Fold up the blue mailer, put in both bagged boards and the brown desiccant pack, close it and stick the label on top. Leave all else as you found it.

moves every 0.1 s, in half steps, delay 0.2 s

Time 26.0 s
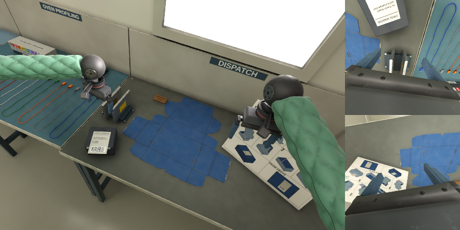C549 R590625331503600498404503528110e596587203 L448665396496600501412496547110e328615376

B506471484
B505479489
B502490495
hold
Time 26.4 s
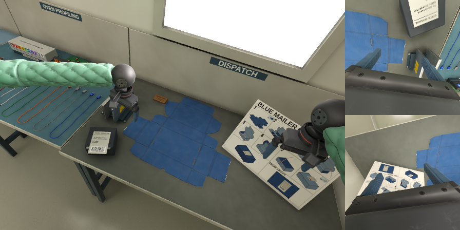C549 R610625316503600498406503533110e608587190 L472665389496600502415496552110e347615375

hold
hold
hold
hold
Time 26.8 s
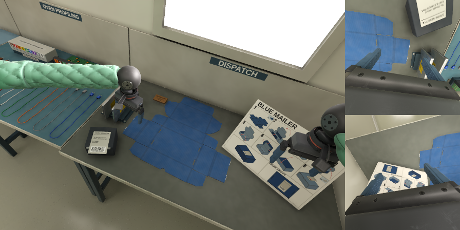C549 R611624315503600498406504534110e608587190 L473665388497600501415496552110e349615375

hold
hold
hold
hold
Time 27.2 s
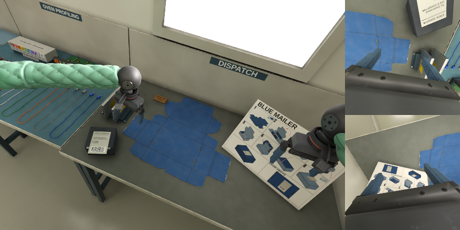C549 R612625314503600498406503534110e608587189 L474665388496600502415496553110e349615375

R482524532500504500483 L514516528500494500475
R473558565500508500470 L534536554500488500460
R472580578500508500500 L541554567500488500460
R473584575500506500476 L541562569502488498460
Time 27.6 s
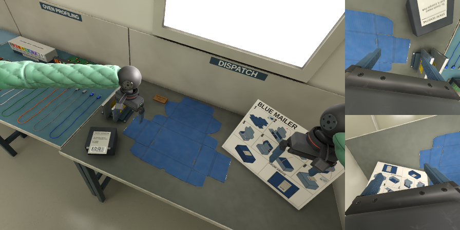C549 R609629319503600498407503535102e607591196 L476667392496600501413496550110e354617375

R472584571502506498500 L538564563502490498463
R468582570502506498487 L536562562502490498461
R469578566502506498500e471540584 L535562560502488500500e575516496
R469582566502506500488 L535564560502488500484e581514495
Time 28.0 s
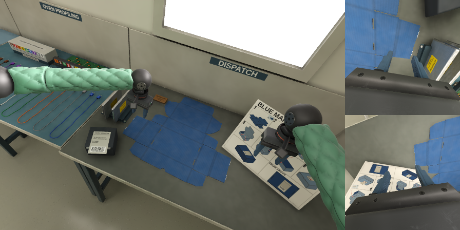C549 R605648336503600498409503540057e602601211 L485682406496600501410497543033e365621374

R472584569502506500500 L533568558503490497500
R472584571502506500487 L527572549502492498500
R470584572502506498500 L516562529502494500500
R472582569502506498487 L506540509
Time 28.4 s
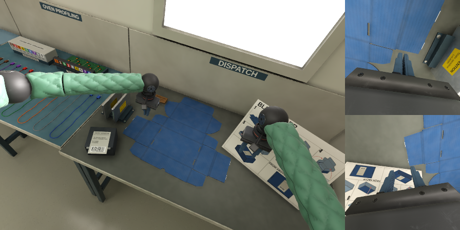C549 R598669352503600498411503545029e595609226 L493698420497600501406497534004e378625372

R471582567502506500500 L498516498
R471584567500508500490
R473590565500508498500e433530598
R480588558502506498500e435526590 L497506497
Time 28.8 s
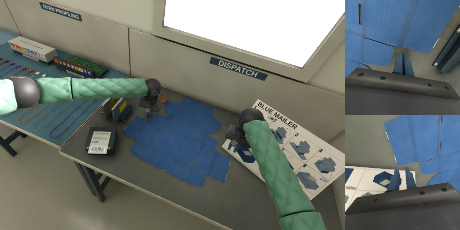C549 R593688367502600498413503549003e585618242 L494703422497600502406497533004e380626371

R489566535
R494542509
R500516498
hold
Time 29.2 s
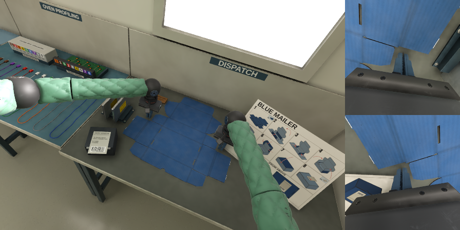C549 R590702376503600498415504552003e577622252 L494703422497600501406497533003e380626371

hold
R493504504 L507506492
R486502511 L514506489
R481504514 L522506487
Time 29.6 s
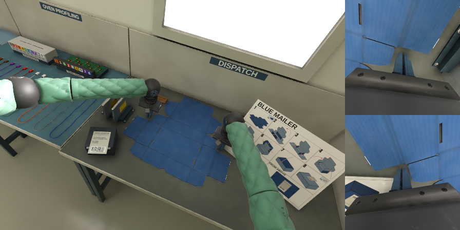C549 R590703376503600498415504552002e577622252 L494703422497600502406497533003e381626371

R480504512 L522504487498500500500
R485504507 L516498488487500505500
L510490492475500509500
R490504502 L512482491472500510500
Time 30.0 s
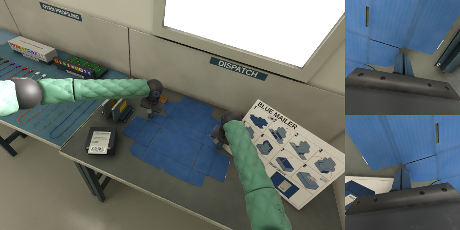C549 R588703377504600498415505552001e575622254 L497703421495600500406495533002e385626371

R492504502 L512472491469502509500
R494504501 L516466488470512502500
L522462487474518495500
R494504501 L525464484484520493500e551480501
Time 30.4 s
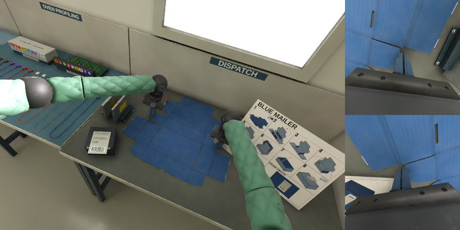C549 R588703377504600497414505552002e575622254 L497700421486597480407494535002e395623371

R496504501 L531466483492518493500
L540468477497508495500
L551474471498498498500
L562488464500492500500
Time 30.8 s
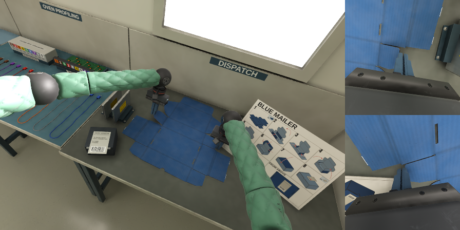C549 R588703377504600498414505552002e575622254 L503691419486595473412501547002e400620372

L568502463500490502500
L562508466
L557518469502498500500
L544530474507500494500
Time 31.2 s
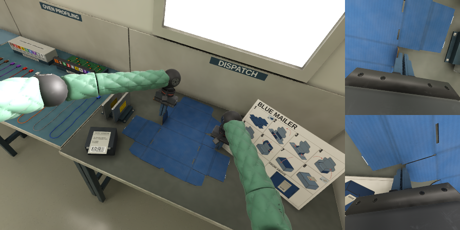C549 R588703377503600498414504552003e575623254 L515690413486595472410500543003e411620369

L531536481514500491500
L527538484516500490500e527510484
L528532486515500493500
R490502502 L518524490511500496500
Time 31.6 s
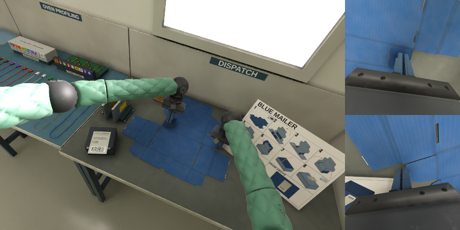C549 R588703377503600498414504552003e576623254 L525699407491597480409500543003e415623366

R487500505498502500500 L507518492505500497500
R485494505489502506500 L503520493
R487486505478500513500
R487478507471498516500
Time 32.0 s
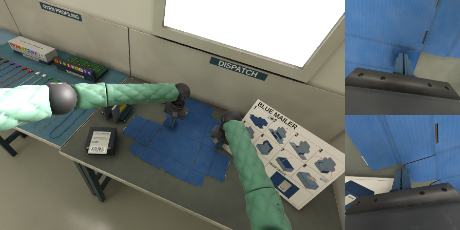C549 R587703377504600496415505552001e574622256 L527700407492599486409499542002e416623365

R485472507471496518500
R480466510480490521500
R476462511488482521500
R472462514496480517500
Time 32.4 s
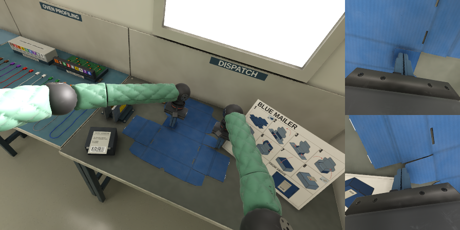C549 R587699378494597476413506549001e567617269 L527700407492599486409499542002e416623365

R469466517501484512500
R461470519
R450474523502502502500e478488533
R437486530500508500500
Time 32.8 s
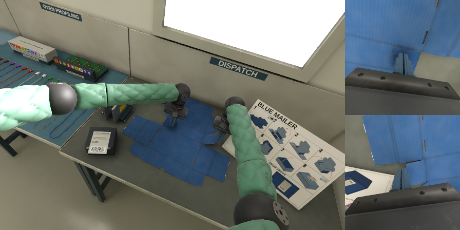C549 R583692380488595471407499538001e566614273 L527700407492599486409499542002e416623365

R433498531500510498500
R434508528
R440518523
R449530519507500496500
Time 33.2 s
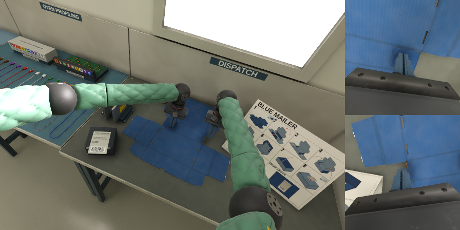C549 R571690386487595472409500542003e561614278 L527700407493599485409500542002e416624365

R462536514515502493500 L497512497498500500500
R468540511517500492500 L477480505485500505500
R472534510515500495500 L451446519474502512500
R481522506511500496500 L421434533479502509500
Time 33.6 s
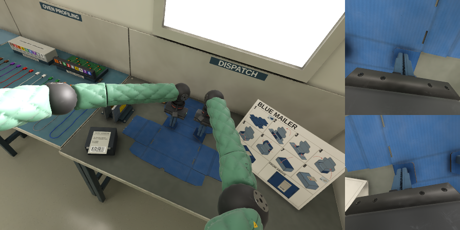C549 R561697391491597478410501543003e558620277 L526700407492598483410500543004e416623365

R491508498504500499500 L405444533492504502500
R517476482487500507500 L397476508503502497500e411504523
R545440470474500512500 L403498476509498496500e394518512
R576430461480498510500 L412512443514496497500e394530500
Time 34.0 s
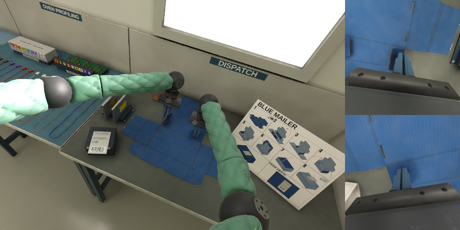C549 R559700392492598483410500543003e558620276 L511689413487596473410501544004e400621372

R586448451493496506500 L426514420518494496500e398532491
R570480426504498499500 L433514408518492496500e407530485
R542498407511502494500 L435514408515492495500e412526482
R508512396514504491500e561530393 L432514410515492495500
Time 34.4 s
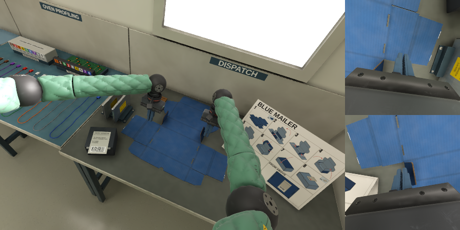C549 R574689383488595472409500541003e569616269 L493692401491598484409499541004e373627371

R486514395514506491500 L430518413516492497500
R477516392514508491500 L431528419516494497500
R475518395512508491500 L442538429514494497500
R477518392512508491500 L464540455510496498500
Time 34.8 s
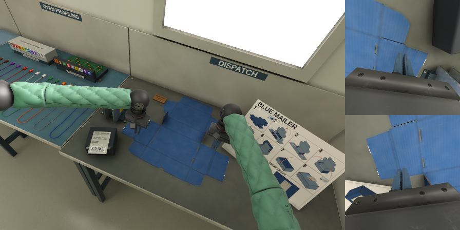C549 R575691361494598483410502544003e583622241 L478696382495600496407497535004e353631366

R477520392514506491500e528514392 L488534484
R480528398514506491500 L502518498
R480538408513508493500
R485542442507506496500
